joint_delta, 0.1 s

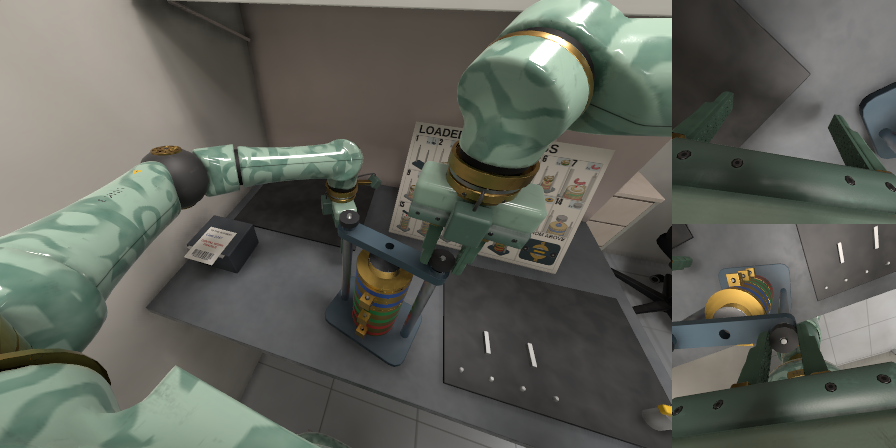R joints 120 17 -96 110 -100 101 61, 367 -21 273, 1 -1 -100, -5 -100 1, 30. L joints 82 32 -88 80 109 -101 23, 542 193 63, 0 2 -100, -83 -55 -1, 110. Torso joints 360. Base. Camera 133 31 538, 64 27 -72, 39 -92 0

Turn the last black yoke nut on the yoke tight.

R490499512499485515778491 L500501500500500500500500 B500500500
